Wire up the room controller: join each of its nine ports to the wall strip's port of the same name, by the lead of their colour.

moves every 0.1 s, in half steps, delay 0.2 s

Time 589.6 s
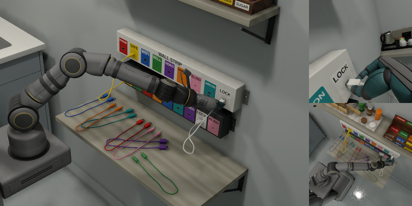C534 R566715576563544564571501429004t512527604i513551606m505537553e441678575

R501504504526502470500
R500504502524502472500
R500502502516502480500t501510498i502488496
hold
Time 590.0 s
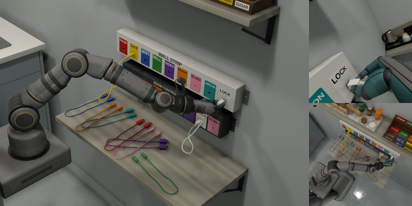C534 R565716576569522569570501429004t513527604i513551606m505537553e442680577

hold
hold
Rt501511497i501487496
hold
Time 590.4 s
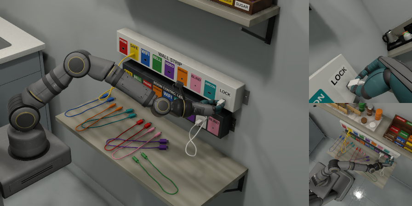C534 R565716576571515569570500428004t513527604i514551606m505537553e443681579

Rt501514495i502484494
R504500507t503525490i505474488m500500501
R507500511t505535481i508465478
R508498517i508464478
